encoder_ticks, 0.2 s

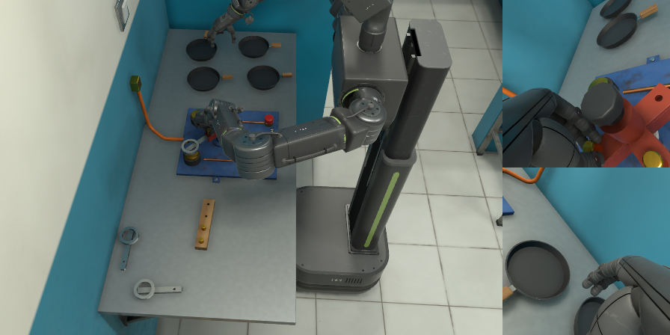R joints 109 82 -124 105 81 -38 12, 502 -394 117, 0 0 -100, 97 26 0, 68, tips 13 -1 105, 20 80 105, 5 80 105, -8 34 55, -18 33 50. L joints 96 31 -116 105 63 -35 41, 513 19 88, 0 0 -100, -66 75 0, 7, tips 13 -27 104, 20 -46 105, 5 -48 106, -9 -36 47, -18 -35 43. Torso joints 718. Base. Camera 321 1041 1279, 3 -59 -81, -100 -5 0
3289,2983,637,3245,2969,1617,2185,68,13,-1,105,20,80,105,5,80,105,-8,34,55,-18,33,50,3138,2403,730,3238,2767,1654,2516,7,13,-27,104,20,-46,105,5,-48,106,-9,-36,47,-18,-35,43,718,0,0,2048

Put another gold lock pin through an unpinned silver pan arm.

3289,2983,637,3245,2969,1617,2185,68,13,-1,104,20,80,105,5,79,105,-8,34,55,-17,33,51,3132,2401,729,3234,2761,1656,2517,0,14,-39,100,19,-41,103,5,-41,103,-9,-37,47,-18,-35,43,718,0,0,2048
